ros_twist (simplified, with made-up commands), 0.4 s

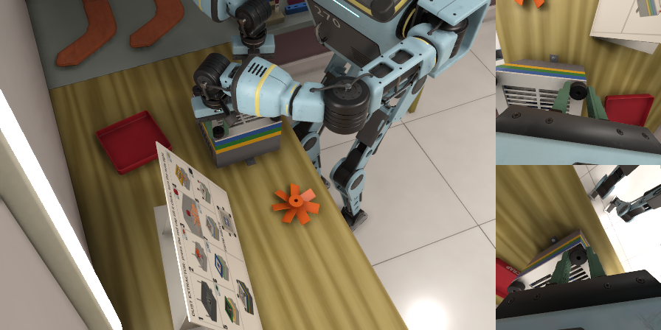R 326 -114 143, 0 0 -100, -79 61 0, 30. L 532 -14 142, -1 1 -100, 90 -44 -1, 30. Base. Camera 1068 720 1240, -39 -44 -81, -76 65 0

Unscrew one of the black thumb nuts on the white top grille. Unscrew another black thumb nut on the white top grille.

right_twist: {linear: {x: -0.001, y: 0.001, z: 0.000}, angular: {x: -0.01, y: 0.00, z: 1.14}}
right_gripper: {position: 0.000}
left_twist: {linear: {x: -0.001, y: 0.001, z: 0.001}, angular: {x: 0.00, y: 0.01, z: 1.15}}
left_gripper: {position: 0.000}
cmd_vel: {linear: {x: 0.000, y: 0.000}, angular: {z: 0.000}}
